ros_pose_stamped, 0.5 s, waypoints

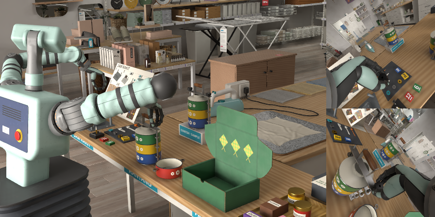R 496 -172 194, 0 0 -100, 98 18 0, 18, tips 12 24 104, 18 54 105, 4 56 105. L 562 276 270, -9 -24 -97, -94 34 0, 18, tips 13 -24 104, 18 -53 105, 3 -55 105. Base. Camera -775 -1477 812, 68 67 -29, 69 -72 -4
right_pose: {position: {x: 0.4964, y: -0.1725, z: 0.1944}, orientation: {x: 0.641, y: 0.768, z: 0.003, w: 0.000}}
right_gripper: {position: 0.0180}
right_thumb: {thumb_x: 0.0122, thumb_y: 0.0244, thumb_z: 0.1041}
right_index: {index_x: 0.0179, index_y: 0.0543, index_z: 0.1050}
right_middle: {middle_x: 0.0037, middle_y: 0.0558, middle_z: 0.1051}
left_pose: {position: {x: 0.5620, y: 0.2760, z: 0.2697}, orientation: {x: 0.570, y: -0.812, z: 0.073, w: 0.107}}
left_gripper: {position: 0.0178}
left_thumb: {thumb_x: 0.0129, thumb_y: -0.0237, thumb_z: 0.1042}
left_index: {index_x: 0.0176, index_y: -0.0534, index_z: 0.1053}
left_middle: {middle_x: 0.0035, middle_y: -0.0547, middle_z: 0.1049}
base: {forward: 0.0000, left: 0.0000, turn_left: 0.000}

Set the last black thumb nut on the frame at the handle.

right_pose: {position: {x: 0.4964, y: -0.1724, z: 0.1920}, orientation: {x: 0.640, y: 0.768, z: 0.003, w: 0.000}}
right_gripper: {position: 0.0027}
right_thumb: {thumb_x: 0.0142, thumb_y: 0.0344, thumb_z: 0.1021}
right_index: {index_x: 0.0175, index_y: 0.0489, index_z: 0.1034}
right_middle: {middle_x: 0.0039, middle_y: 0.0506, middle_z: 0.1035}
left_pose: {position: {x: 0.5624, y: 0.2759, z: 0.2696}, orientation: {x: 0.569, y: -0.812, z: 0.073, w: 0.108}}
left_gripper: {position: 0.0033}
left_thumb: {thumb_x: 0.0129, thumb_y: -0.0367, thumb_z: 0.1012}
left_index: {index_x: 0.0176, index_y: -0.0445, index_z: 0.1028}
left_middle: {middle_x: 0.0045, middle_y: -0.0487, middle_z: 0.1029}
